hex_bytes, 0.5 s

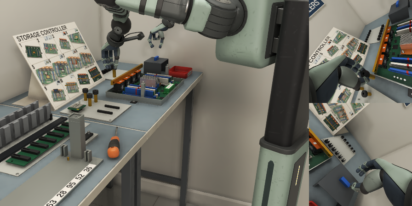R 17 344 1708, 0 100 1, -94 -1 35, 28, tips 13 19 104, 20 60 106, 5 59 105, -8 34 55. L -154 347 1306, 4 100 5, 61 1 -80, 11, tips 13 -25 104, 17 -53 106, 3 -46 105, -11 -42 102. Base. Camera 481, 1 36 93, 100 -2 0

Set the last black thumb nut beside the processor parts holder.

8058037FF800800800A4A80080080080080080080080080080080080027174C81F80186896DFFD7E5804808800800800800800800800800800800800800
